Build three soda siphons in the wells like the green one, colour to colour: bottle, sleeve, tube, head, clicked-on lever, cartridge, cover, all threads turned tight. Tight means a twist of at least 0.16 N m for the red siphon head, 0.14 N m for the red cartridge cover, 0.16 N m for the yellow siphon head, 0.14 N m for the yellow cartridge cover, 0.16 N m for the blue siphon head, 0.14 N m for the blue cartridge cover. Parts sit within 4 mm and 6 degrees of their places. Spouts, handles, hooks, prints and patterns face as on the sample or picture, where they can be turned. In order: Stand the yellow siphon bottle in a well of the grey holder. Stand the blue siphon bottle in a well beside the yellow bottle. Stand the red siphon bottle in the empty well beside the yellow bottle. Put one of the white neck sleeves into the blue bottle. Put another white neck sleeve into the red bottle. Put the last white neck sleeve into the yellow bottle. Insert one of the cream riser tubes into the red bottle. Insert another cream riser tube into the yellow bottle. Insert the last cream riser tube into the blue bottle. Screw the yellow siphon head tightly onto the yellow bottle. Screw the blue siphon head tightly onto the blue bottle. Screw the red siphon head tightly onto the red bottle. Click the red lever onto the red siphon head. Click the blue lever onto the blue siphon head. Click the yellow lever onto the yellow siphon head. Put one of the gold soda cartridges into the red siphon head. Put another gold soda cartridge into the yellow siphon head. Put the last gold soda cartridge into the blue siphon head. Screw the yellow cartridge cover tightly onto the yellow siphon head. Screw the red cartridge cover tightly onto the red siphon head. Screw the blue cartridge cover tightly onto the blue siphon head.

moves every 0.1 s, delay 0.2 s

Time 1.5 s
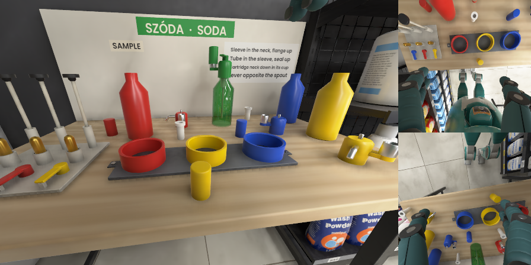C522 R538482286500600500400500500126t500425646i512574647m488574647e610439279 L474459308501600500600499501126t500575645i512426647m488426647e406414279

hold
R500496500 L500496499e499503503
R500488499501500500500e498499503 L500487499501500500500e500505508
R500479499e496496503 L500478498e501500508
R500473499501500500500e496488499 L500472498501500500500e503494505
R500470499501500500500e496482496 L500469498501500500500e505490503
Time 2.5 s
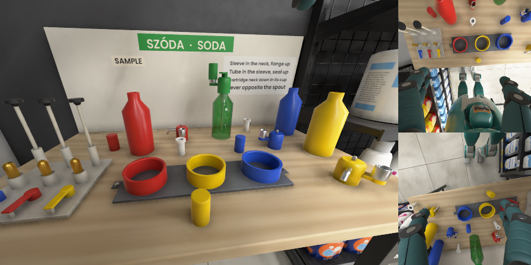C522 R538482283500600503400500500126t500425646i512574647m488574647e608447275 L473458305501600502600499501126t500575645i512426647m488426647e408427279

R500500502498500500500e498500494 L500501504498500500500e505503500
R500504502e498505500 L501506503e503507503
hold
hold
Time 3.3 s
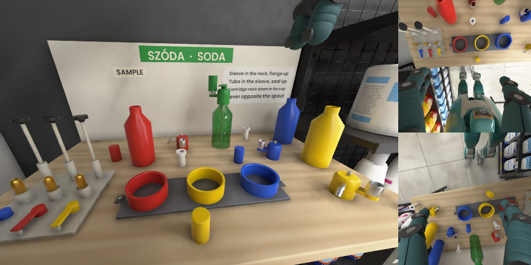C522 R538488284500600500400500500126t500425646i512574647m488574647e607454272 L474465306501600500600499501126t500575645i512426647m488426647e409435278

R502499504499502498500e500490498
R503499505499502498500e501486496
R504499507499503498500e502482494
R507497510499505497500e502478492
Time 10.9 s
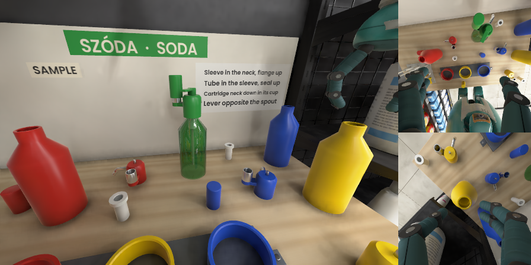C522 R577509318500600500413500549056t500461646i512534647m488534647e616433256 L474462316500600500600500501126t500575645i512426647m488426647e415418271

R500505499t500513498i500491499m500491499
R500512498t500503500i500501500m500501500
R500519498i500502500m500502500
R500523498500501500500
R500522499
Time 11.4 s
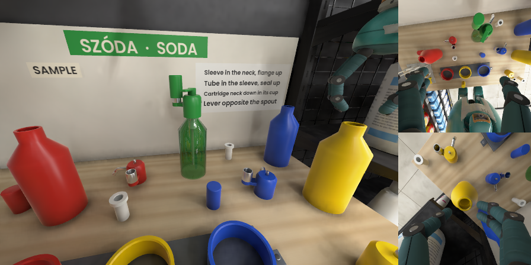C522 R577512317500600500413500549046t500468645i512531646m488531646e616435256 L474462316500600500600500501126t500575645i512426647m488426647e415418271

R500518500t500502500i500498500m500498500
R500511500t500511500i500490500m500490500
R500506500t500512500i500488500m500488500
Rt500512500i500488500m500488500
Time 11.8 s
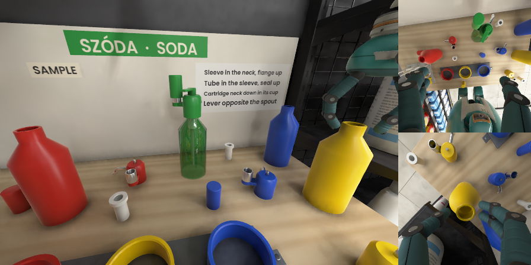C522 R577521317500600500413500550046t500468646i512531647m488531647e616437258 L474462316500600500600500501126t500575645i512426647m488426647e415418271

Rt500505498i500496499m500496499
Rt500511496i500493497m500492497
Rt500516493i500489496m500487495
hold
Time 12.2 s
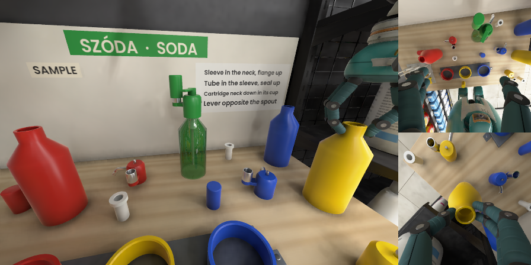C522 R577522317500600500413500550027t500478645i512522646m488523646e616438258 L474462316500600500600500501126t500575645i512426647m488426647e415418271

Rt500516494i500488496m500486496
Ri500488497
hold
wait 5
R499489499
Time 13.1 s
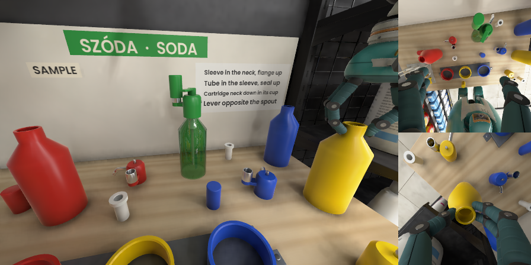C522 R577522317500600500413500550026t500478644i512521646m488522646e616438258 L474462316500600500600500501126t500575645i512426647m488426647e415418271

R498480499 L501500500
R493476496500501500500t500517494i500487496m500486496 L507500502
R487476490500503500500e497486495 L516502504
R476477483500505500500t500519493i500485495m500484495 L528511508
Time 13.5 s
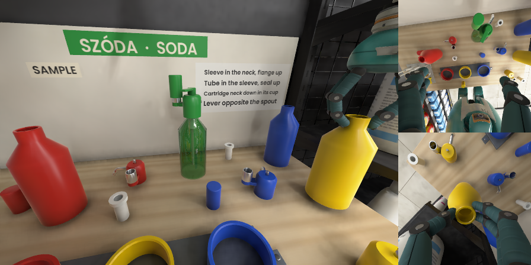C522 R576515316500600500414500550026t500478644i512521646m488522646e616436256 L475462317500600500600500501126t500575645i512426647m488426647e416418272

R467479477500506500500t500522491i500483494m500481494 L538520511
R463482474499507500500t500523490i500482493m500481493 L543528513500500501500
R462482474499508500500 L544529513
R461482473499508500500m500481493 L535527510e533512509
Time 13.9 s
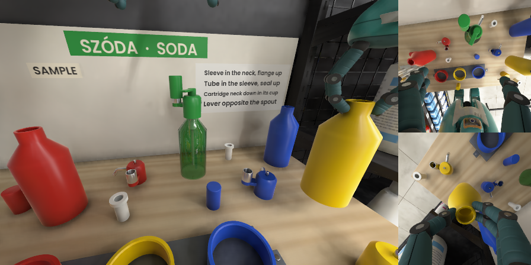C522 R563507307500600500418500558026t500479644i512521646m488522646e614430255 L490470321500600500600500501126t500575645i512426647m488426647e430422277

R461483473500508500500 L524522506
R461483473500508500500 L511513503
R461485473499508500500e480482508 L503507501
R460485473499508500500e477481508 L500502501
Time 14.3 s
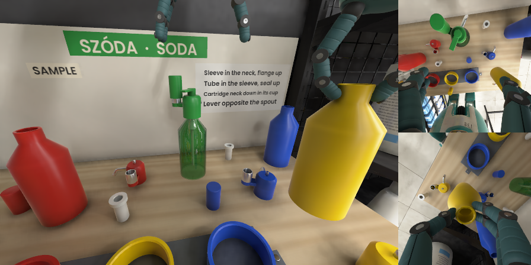C522 R544499294500600500427500568026t500479644i512521646m488522646e608424257 L501480324499600500600501501126t500575645i512426647m488426647e441426280

R462487474500507500500e476482508
R469492478500506500500e479486507
R477496483499505501500e483490506
R487499491499503501500
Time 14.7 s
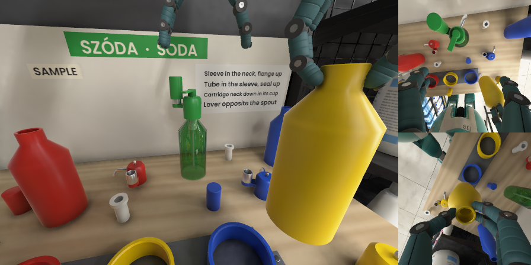C522 R531496285501600501433500574026t500479644i512521646m488522646e599417261 L501481324499600500600501501126t500575645i512426647m488426647e441427280

R495500497
hold
hold
hold
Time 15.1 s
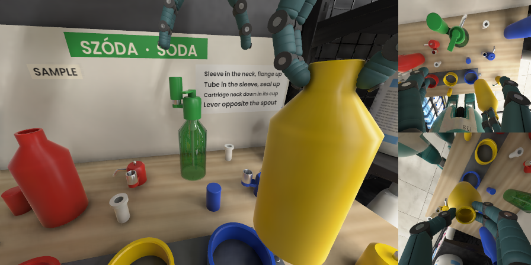C522 R527496283500600500435500576026t500479644i512521646m488522646e596416262 L501481324499600500600501501126t500575645i512426647m488426647e441427280

hold
R500500500
hold
hold
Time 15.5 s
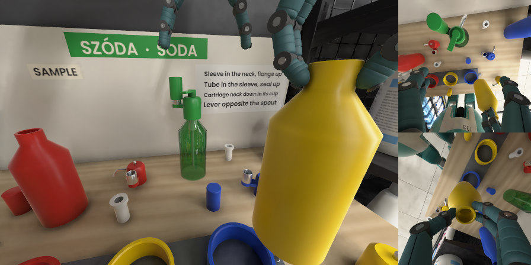C522 R527496283500600500435500576026t500479644i512521646m488522646e596416262 L501481324500600500600500501126t500575645i512426647m488426647e441427280

hold
B499500503
B498501514
L500500499 B497503529
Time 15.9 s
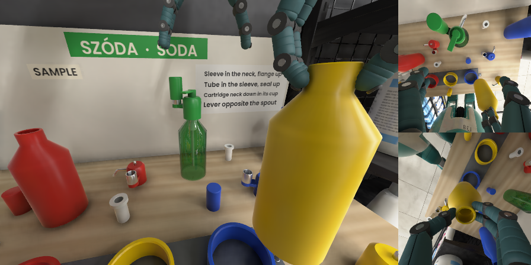C522 R527496283500600500435500576026t500479644i512521646m488522646e596416261 L501481324499600500600501501126t500575645i512426647m488426647e441427280

B495505543
B493506555
B492506565
B491506571
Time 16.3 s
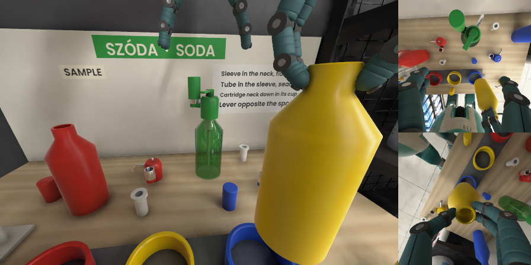C522 R527496283500600500435500576026t500479644i512521646m488522646e596416262 L501481324499600500600501501126t500575645i512426647m488426647e441427280

B491507573
B491507573
B492507569
B493506561
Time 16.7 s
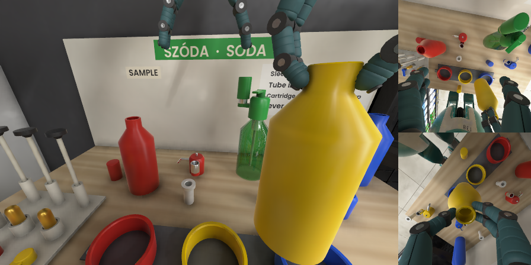C522 R527496283500600500435500576026t500479644i512521646m488522646e596416262 L501481324500600500600500501126t500575645i512426647m488426647e441427280

B494505551
B495503539
B497502525
Rt500522491 B499501511
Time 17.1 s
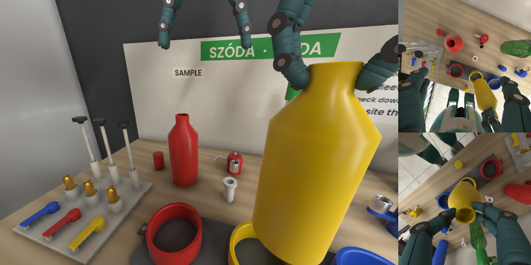C522 R527496283500600500435500576026t500479644i512521646m488522646e596416262 L501481324500600500600500501126t500575645i512426647m488426647e441427280

hold
hold
hold
hold
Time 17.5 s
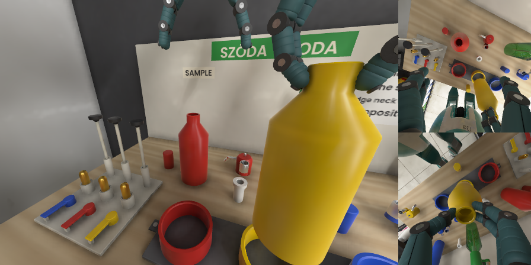C522 R527496283500600500435500576026t500478645i512521646m488522646e596416262 L501481324500600500600500501126t500575645i512426647m488426647e441427280

hold
L498495506
R500500500 L495491514
R500505499 L492492526
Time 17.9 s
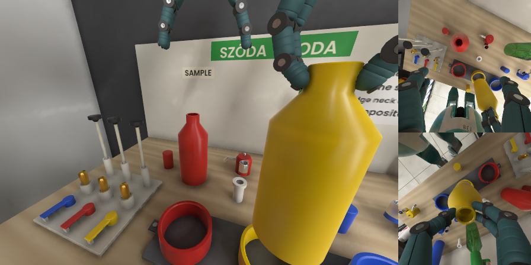C522 R527496283500600500435500576026t500478645i512521646m488522646e596416262 L500479326500600500600500501126t500575645i512426647m488426647e441427280

R499512499 L489498534
R499515500 L489505531
R500514500 L492508523
R500509499 L496506512
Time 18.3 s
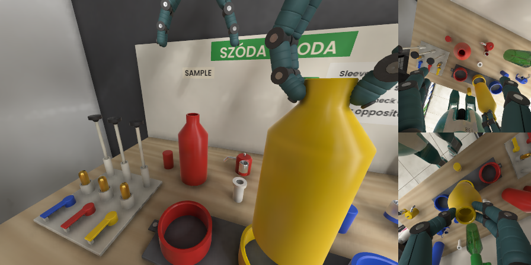C522 R527501283500600500435500576026t500478645i512521646m488522646e595418264 L497479337500600500600500501126t500575645i512426647m488426647e448432282

R500503499 L498503504
hold
L500501500
hold
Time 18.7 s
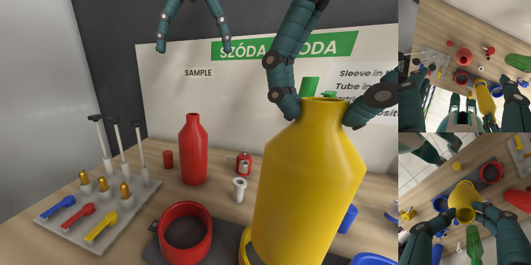C522 R527504282500600500435500576026t500478645i512521646m488522646e595419265 L495481340500600500600500501126t500575645i512426647m488426647e450434282

hold
R500506502
R500514504
R500517504
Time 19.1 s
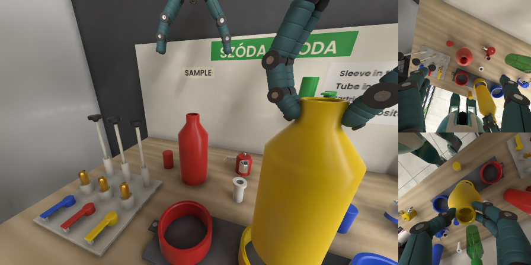C522 R527505283500600500435500576026t500478645i512521646m488522646e595420265 L496481340499600500600501501126t500575645i512426647m488426647e450434282

R500515503
R500514501e496504505
R500514499e496502504
R501515498
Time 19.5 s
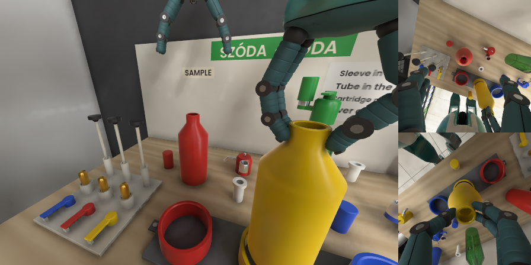C522 R527513284500600500435500576026t500478645i512521646m488522646e593423268 L496481340500600500600500501126t500575645i512426647m488426647e450434282

R501515498
R501513498
R500509498
R500505499
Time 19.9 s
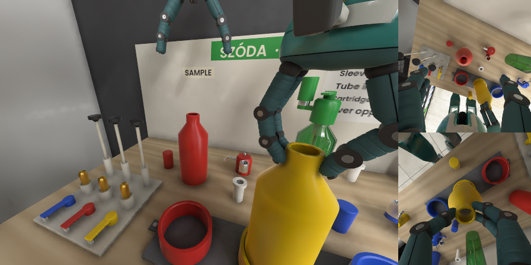C522 R527519283500600500435500576026t500478645i512521646m488522646e592425271 L496481340500600500600500501126t500575645i512426647m488426647e450434282

R500502499
hold
hold
hold
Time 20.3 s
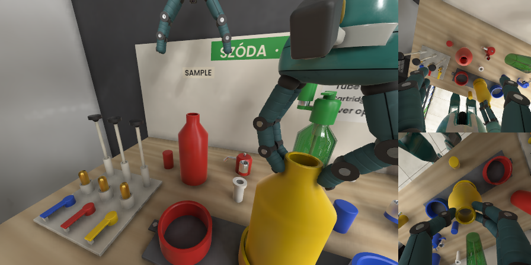C522 R527521283500600500435500576026t500478645i512520646m488522646e592426271 L496481340500600500600500501126t500575645i512426647m488426647e450434282

R500500500t500511496i500491497m500490497
Rt500501500i500499500m500499500
Rt500499500i500501500m500501500
Rt500498500i500503500m500503500
Rt500497500i500504500m500504500
Rt500493500i500509500m500508500
Rt500491500
Rt500494500i500506500
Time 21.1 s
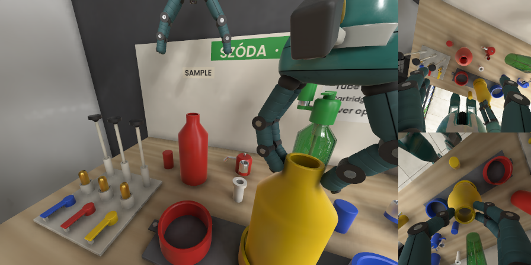C522 R527521283500600500435500576036t500473645i512525646m488527646e592426271 L496481340500600500600500501126t500575645i512426647m488426647e450434282

R500500500
Ri500502500m500501500
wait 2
R500490500
R501480500
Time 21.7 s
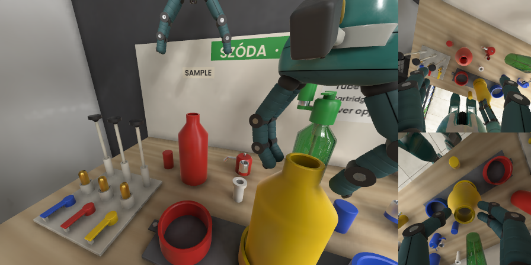C522 R527521283500600500435500576047t500467645i512532646m488531646e592426271 L496481340500600500600500501126t500575645i512426647m488426647e450434282

R506475501
R514476503t500498500i500502500m500503500
R529482507e527497478
R543487511m500502500e536503472
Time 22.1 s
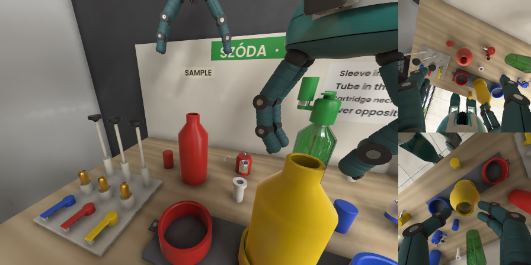C522 R530511283500600500435500576048t500467645i512532646m488532646e597423266 L496481340500600500600500501126t500575645i512426647m488426647e450434282

R553492513e541509468
R558494514e540512465
R559497515e536515466
R559497515e530513466
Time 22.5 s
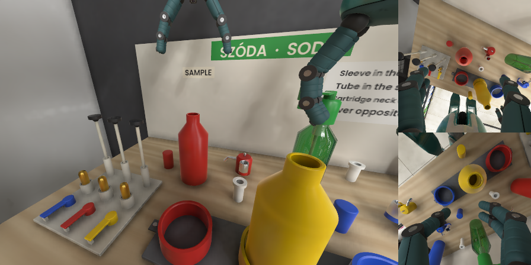C522 R548507288500600500435500576051t500465645i512534646m488534646e613426253 L496481340500600500600500501126t500575645i512426647m488426647e450434283

R560499515
R560500515501500500500
R559500515
R559500515
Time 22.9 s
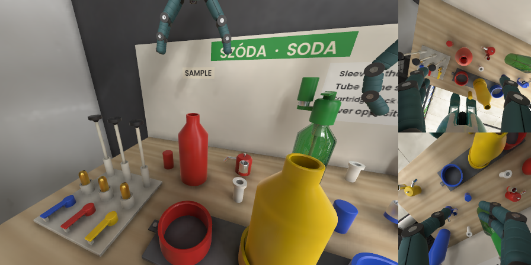C522 R574506294500600499435500576051t500465645i512534646m488534646e625433239 L496481340500600500600500501126t500575645i512426647m488426647e450434282

R560500515
R560501515
R560501515
R559501515501500499500e500501500
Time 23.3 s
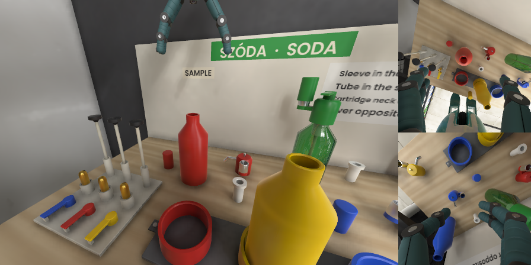C522 R600507300499600500435500576051t500465645i512534646m488534646e629437232 L496481340500600500600500501126t500575645i512426647m488426647e450434282

R559502515
R559502515
R558504515
R555504515
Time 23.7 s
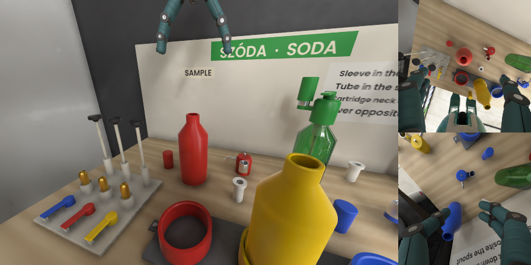C522 R625507306499600500435500576051t500465645i512534646m488534646e629438233 L496481340500600500600500501126t500575645i512426647m488426647e450434282

R544505512
R533505508
R518504504
R508502502
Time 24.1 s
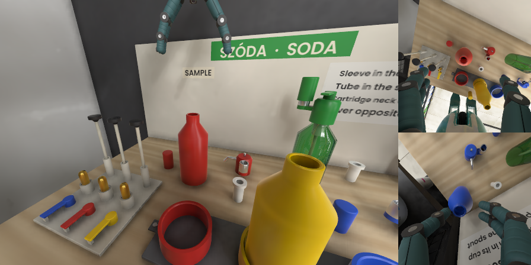C522 R646509311499600499435500576051t500465645i512534646m488534646e627441241 L496481340500600500600500501126t500575645i512426647m488426647e450434282

R502501501
hold
hold
hold
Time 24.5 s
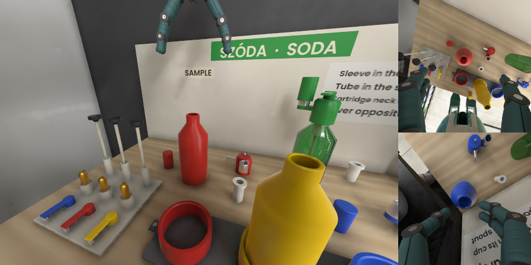C522 R650510312500600500435500576051t500465645i512534646m488534646e627442242 L496481340500600500600500501126t500575645i512426647m488426647e450434282

R500507498
R499514497
R499520497e501502499
R499522498501500500500e501502500
